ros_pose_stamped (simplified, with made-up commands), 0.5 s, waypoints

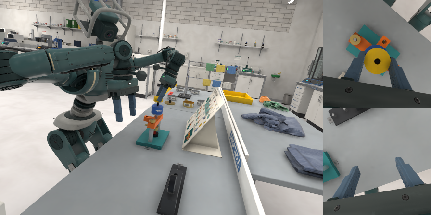R 335 -333 231, 17 -3 -98, -18 -98 0, 70. L 366 -5 228, -30 -15 -94, -43 91 0, 45. Base. Camera 571 -902 448, -19 94 -28, 97 23 11
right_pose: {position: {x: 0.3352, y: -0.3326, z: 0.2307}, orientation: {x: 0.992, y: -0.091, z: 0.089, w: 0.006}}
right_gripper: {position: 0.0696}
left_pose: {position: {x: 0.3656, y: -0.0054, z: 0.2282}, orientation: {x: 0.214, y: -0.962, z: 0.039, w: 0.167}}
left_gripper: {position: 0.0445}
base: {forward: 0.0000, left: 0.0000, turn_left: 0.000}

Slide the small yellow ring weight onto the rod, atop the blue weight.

right_pose: {position: {x: 0.3348, y: -0.3323, z: 0.2308}, orientation: {x: 0.992, y: -0.091, z: 0.089, w: 0.006}}
left_pose: {position: {x: 0.3657, y: -0.0056, z: 0.2163}, orientation: {x: 0.215, y: -0.962, z: 0.039, w: 0.167}}
left_gripper: {position: 0.0330}
